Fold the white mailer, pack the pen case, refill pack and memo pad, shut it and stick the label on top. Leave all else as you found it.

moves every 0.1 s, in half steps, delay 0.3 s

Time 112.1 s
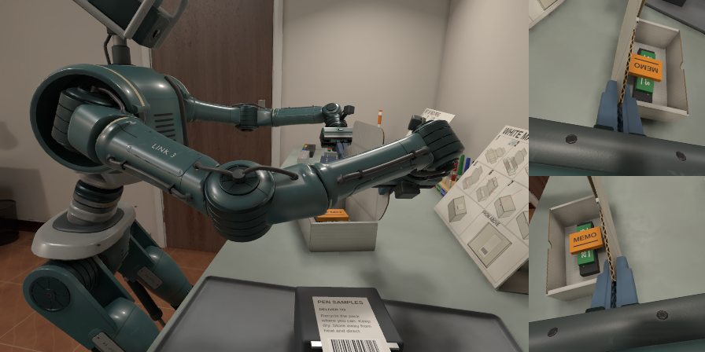C516 R562554414507558581600500491002e489539345 L559555481511558419401500486003e482530548

R489502502500540500500 L489500498500460500500
R491502504500538500500e468494464 L489500495501460502500
R491502504500538500500e474490469 L491500494501462502500
R490502507499538498500e479492476 L491502494500462500500
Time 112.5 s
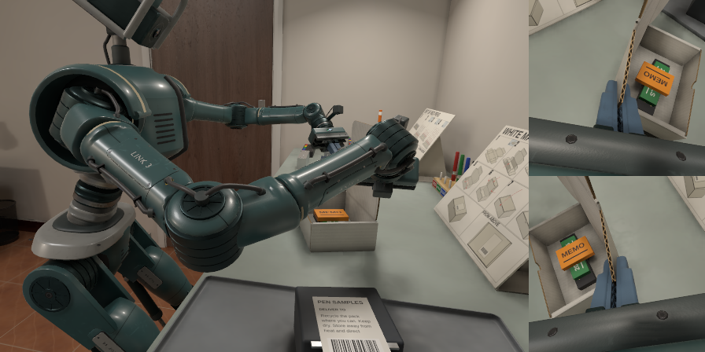C516 R560554414528557577594500466002e482541337 L557555480532557424408501462003e475529556

R490504507499538498500e483496482 L490502492498462501500
R492504506500538500500 L490502492499462503500
R493504507500538500500 L492502491499462503500
R493504507500538500500 L493502490499462503500
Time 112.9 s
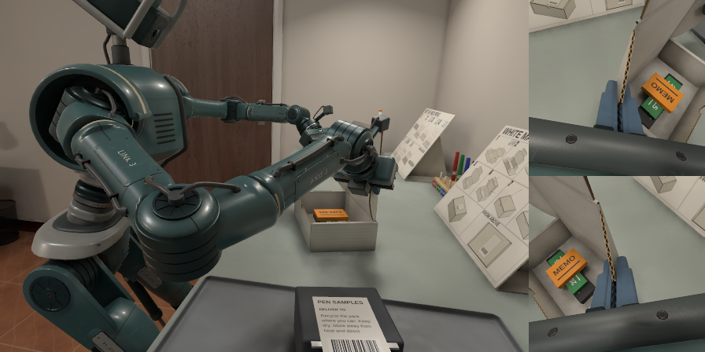C516 R557554415552556564578499438002e475539330 L555555479555556438425502434003e469523562

R494504509500538500500 L495502489499462503500
R495504511502538499500 L497504488499462503500
R495504511502538499500 L497504488498462501500
R495504511502538499500 L497504488498460501500
